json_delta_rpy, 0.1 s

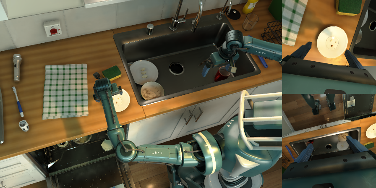R 350 41 1257, 0 0 -100, 0 100 0, 110. L 491 493 1002, 21 -20 -96, -2 -98 20, 110. Camera -150 671 2241, 43 -24 -87, -33 -94 9

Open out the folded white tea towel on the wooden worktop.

{"left": {"position": {"x": 1.2, "y": -0.7, "z": 0.3}, "rotation": {"roll": 0.1, "pitch": -0.2, "yaw": -0.3}}}
